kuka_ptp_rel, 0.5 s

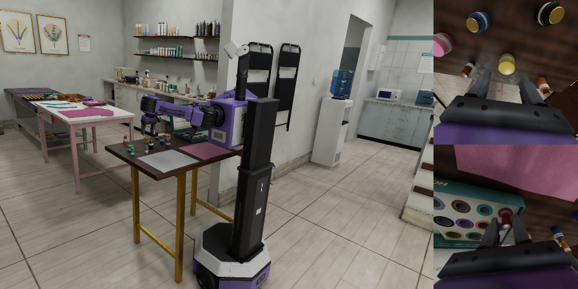R joints 108 28 67 117 -84 -71 88, 460 -15 56, 34 16 -93, -42 91 0, 30. L joints 105 49 69 92 -67 -82 66, 601 258 80, 26 0 -97, 0 100 0, 61. Torso joints 691. Base. Camera -880 1212 579, 63 -71 -31, -73 -68 7

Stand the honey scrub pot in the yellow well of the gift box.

R: PTP_REL {A1 4.68, A2 1.86, A3 3.19, A4 1.08, A5 8.01, A6 -3.60, A7 -1.89}
